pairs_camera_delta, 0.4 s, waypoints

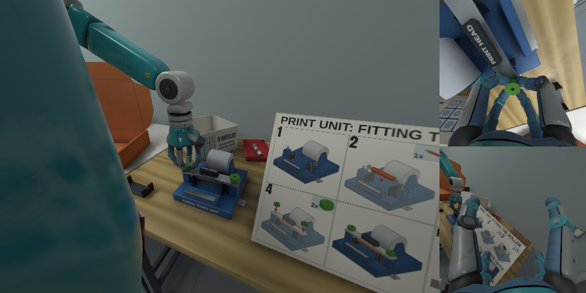R 385 -70 -57, -21 -38 90, 92 24 32, 126, tips 0 -73 123, 72 0 123, 0 72 123, -72 0 123. L -98 54 434, 1 89 46, -10 46 -88, 20, tips 0 17 123, 17 0 123, 0 -17 123, -16 0 122. Base. Head 54 27. Camera 333, 0 -89 -46

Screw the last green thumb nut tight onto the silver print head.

R: position x=+0 y=+0 z=+0 | L: position x=+1 y=-1 z=+0 rotation rx=+0.1 ry=+46.3 rz=+24.0 grip=-14 thumb thumb_x=+0 thumb_y=-2 thumb_z=-1 index index_x=-3 index_y=+0 index_z=-1 middle middle_x=+0 middle_y=+3 middle_z=-1 ring ring_x=+3 ring_y=+0 ring_z=-1 | base forward=+0 left=+0 turn_left=+0.0 | head pan=-0.2 tilt=-0.2
